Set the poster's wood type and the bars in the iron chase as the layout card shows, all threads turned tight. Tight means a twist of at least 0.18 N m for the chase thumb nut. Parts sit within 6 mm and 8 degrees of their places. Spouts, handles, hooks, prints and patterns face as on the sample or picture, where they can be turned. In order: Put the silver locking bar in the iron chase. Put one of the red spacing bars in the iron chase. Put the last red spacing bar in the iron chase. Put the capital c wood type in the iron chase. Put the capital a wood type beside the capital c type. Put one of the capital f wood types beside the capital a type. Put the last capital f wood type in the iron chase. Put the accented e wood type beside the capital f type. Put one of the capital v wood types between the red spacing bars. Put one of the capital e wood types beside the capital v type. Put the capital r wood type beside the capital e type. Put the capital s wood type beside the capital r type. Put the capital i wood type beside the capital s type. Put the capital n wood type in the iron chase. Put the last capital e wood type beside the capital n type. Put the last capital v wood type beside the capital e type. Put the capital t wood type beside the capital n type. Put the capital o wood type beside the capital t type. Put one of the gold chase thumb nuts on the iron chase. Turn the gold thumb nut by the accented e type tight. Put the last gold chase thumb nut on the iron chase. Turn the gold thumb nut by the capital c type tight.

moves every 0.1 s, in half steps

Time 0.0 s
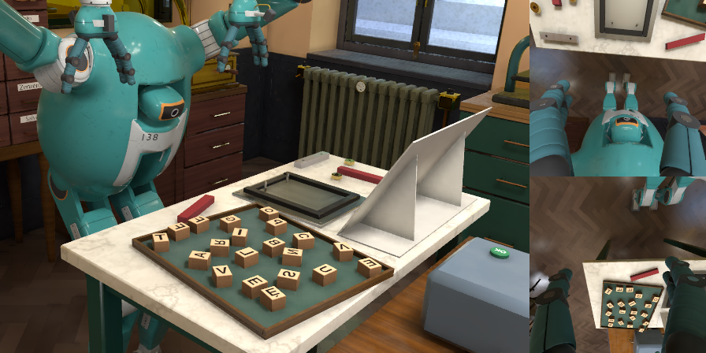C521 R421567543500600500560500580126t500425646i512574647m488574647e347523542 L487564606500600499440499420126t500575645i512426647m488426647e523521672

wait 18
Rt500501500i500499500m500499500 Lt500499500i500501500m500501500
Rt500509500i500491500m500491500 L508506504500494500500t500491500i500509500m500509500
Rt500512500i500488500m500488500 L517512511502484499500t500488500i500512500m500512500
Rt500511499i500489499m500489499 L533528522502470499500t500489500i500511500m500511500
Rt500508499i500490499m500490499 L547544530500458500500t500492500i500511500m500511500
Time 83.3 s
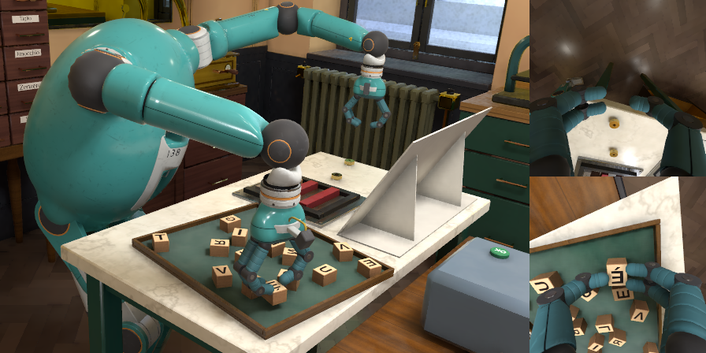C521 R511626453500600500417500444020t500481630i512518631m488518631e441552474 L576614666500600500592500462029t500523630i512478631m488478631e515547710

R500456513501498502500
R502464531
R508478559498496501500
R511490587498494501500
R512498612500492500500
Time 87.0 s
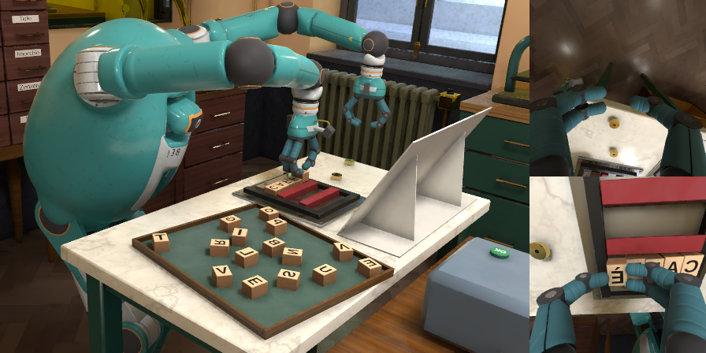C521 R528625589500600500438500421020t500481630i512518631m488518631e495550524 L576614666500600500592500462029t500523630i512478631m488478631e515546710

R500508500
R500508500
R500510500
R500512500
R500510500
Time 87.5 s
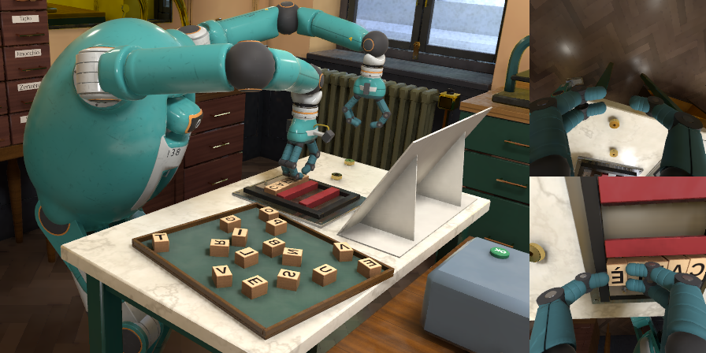C521 R528628589500600500438500421020t500481630i512518631m488518631e496552524 L576614666500600500592500462029t500523630i512478631m488478631e515546710

R500506500
hold
R500500500
hold
hold
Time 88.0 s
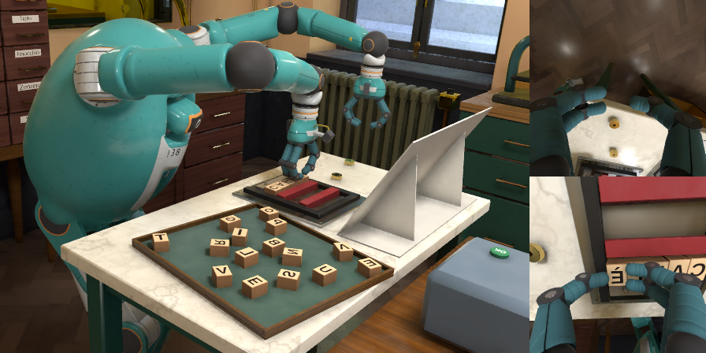C521 R528628589500600500438500421020t500480630i512518631m488517631e496552524 L576614666500600500592500462029t500523630i512478631m488478631e515547710

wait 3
R500500500t500506497i500496498m500495498
R500498500501500502500t500501500i500499500m500499500
Rt500499500i500501500m500501500
R500496500t500497500i500503500m500503500
R500492500t500496500i500505500m500505500
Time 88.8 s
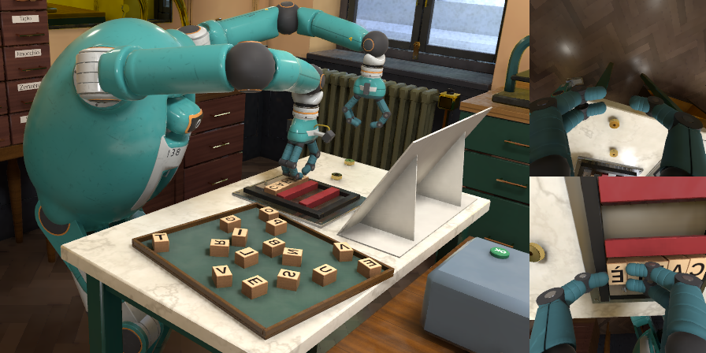C521 R528628589499600500438500421022t500479630i512518631m488518631e496552524 L576614666500600500592500462029t500523630i512478631m488478631e515546710

R500484500t500492500i500508500m500509500
R496468495500502500500i500507500
R487454488500506500500
R465456468500518500500
R442466444500530500500
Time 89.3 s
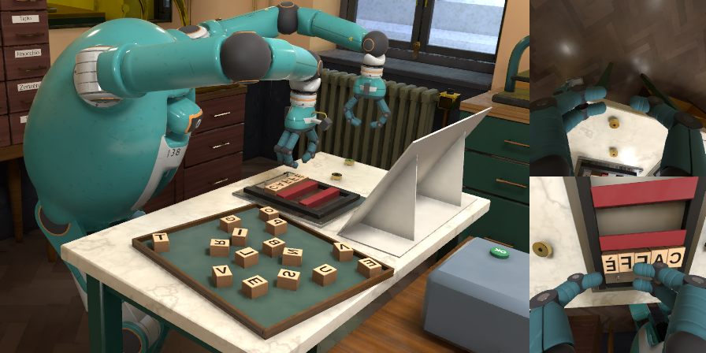C521 R524619586500600500434500425038t500472630i512527631m488527631e493547519 L576614666500600500592500462029t500523630i512478631m488478631e515546710

R422480417500546500500
R411494397500558500500t500501500
R416502385500566500500e408480394
R428502385501570502500
R448500387501570502500
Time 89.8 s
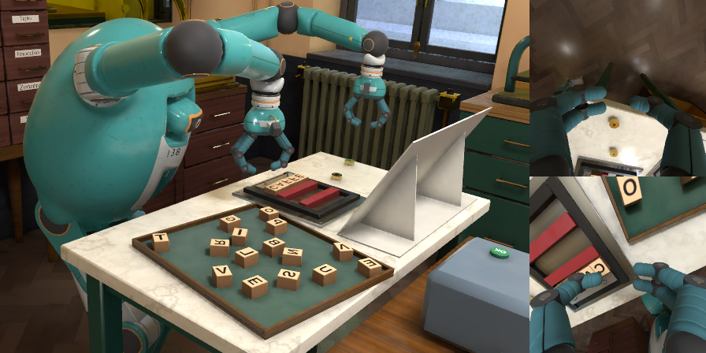C521 R503616559501600501405501470038t500472630i512527631m488527631e471541493 L576614666500600500592500462029t500523630i512478631m488478631e515546710

R467502393501570502500
R488500394499570503500
R507500398499570503500
R528500403498570501500e448498478
R546500408500568500500
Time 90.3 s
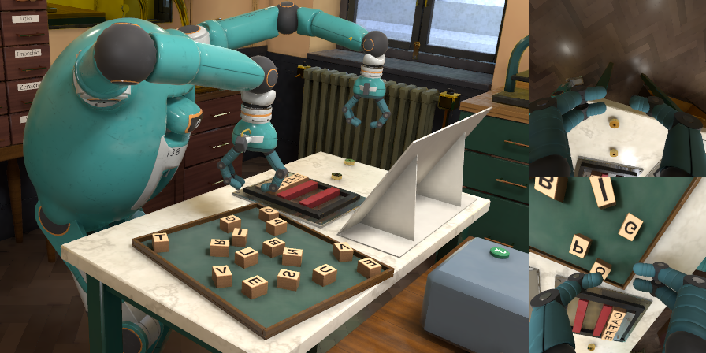C521 R501616530500600501406499535038t500472630i512527631m488527631e449542480 L576614666500600500592500462029t500523630i512478631m488478631e515546710

R567500411500570500500
R584502414498570501500
R606506416498568501500
R619510423499566498500
R617518436499558498500e578516536
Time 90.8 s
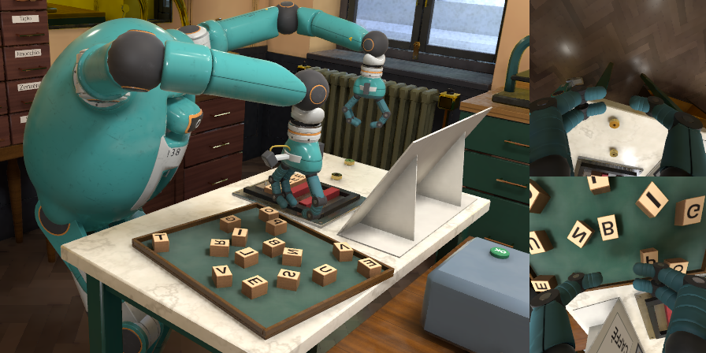C521 R525618506499600501447499585038t500472630i512527631m488527631e456546482 L576614666500600500592500462029t500523630i512478631m488478631e515546710

R609526447497548499500
R582522467497534499500
R553518482499520498500
R525508493499508498500
R508502499
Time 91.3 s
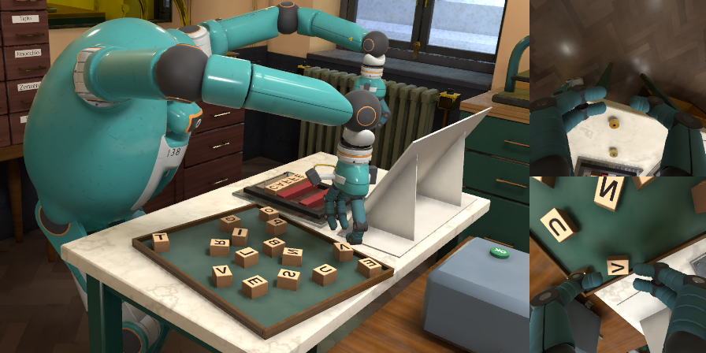C521 R543623497499600501473499596038t500472630i512527631m488527631e471550490 L576614666500600500592500462029t500523630i512478631m488478631e515546710

hold
hold
hold
hold
R500512500
R501524502
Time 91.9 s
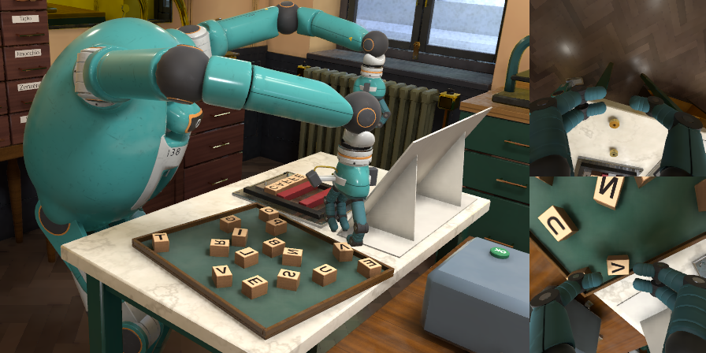C521 R544625497500600500473500596038t500472630i512527631m488527631e471551490 L576614666500600500592500462029t500523630i512478631m488478631e515546710

R501528502
R501524502
R500518500
R500512500
R500506500
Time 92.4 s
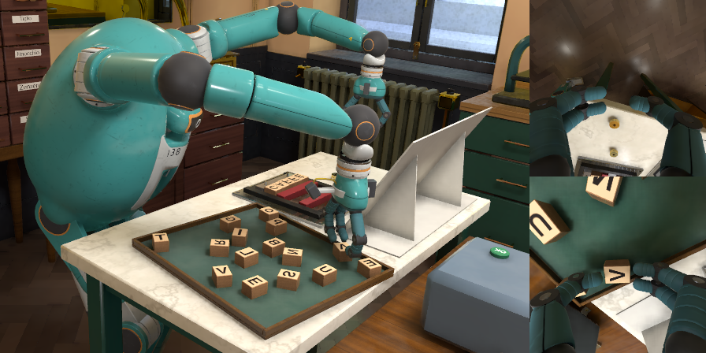C521 R544630498500600500473500596038t500472630i512527631m488527631e472553490 L576614666500600500592500462029t500523630i512478631m488478631e515546710

hold
hold
Rt500504500i500496500m500495500
Rt500505500i500495500
Ri500495500m500495500
Rt500503500i500495500m500495500
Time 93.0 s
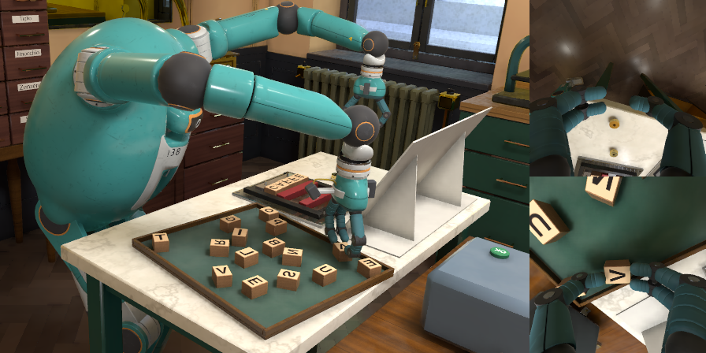C521 R544630498500600500473500596030t500476630i512523631m488523631e472554490 L576614666500600500592500462029t500523630i512478631m488478631e515546710

Rt500498499i500500499m500499499
Rt500501498i500498499m500497499
R499500498m500498499
R500492500t500503499i500497499m500497499
R500482500
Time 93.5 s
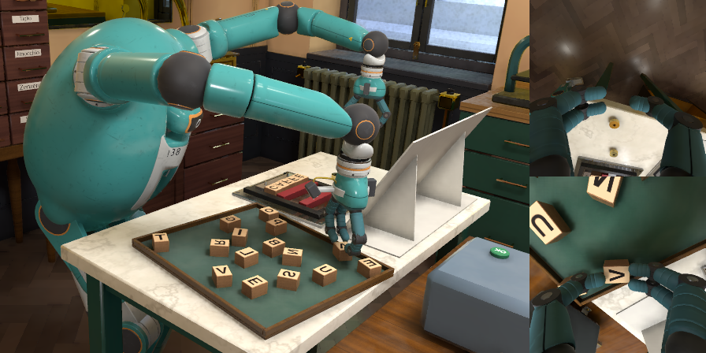C521 R544629497499600500473500596028t500476629i512521630m488521630e472553490 L576614666500600500592500462029t500523630i512478631m488478631e515546710

R498466501t500504499i500497499m500497499
R492454503i500496499m500496499
R474458509500496500500t500505498
R448470516500492500500t500506498i500495499m500495499
R419484528500486500500t500507497m500494498
